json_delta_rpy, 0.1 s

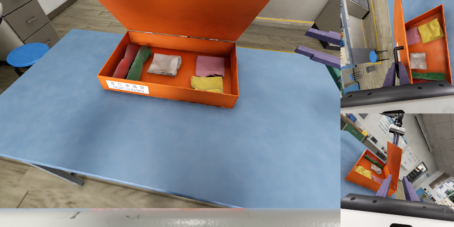R 565 -383 211, 59 80 0, 64 -47 61, 40. L 688 -1 304, 51 -31 -80, -80 16 -58, 12. Base. Head 0 55. Camera 142 0 461, 57 0 -82, 0 -100 0

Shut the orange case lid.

{"left": {"position": {"x": -1.4, "y": 0.1, "z": -1.3}, "grip": 0.05}}
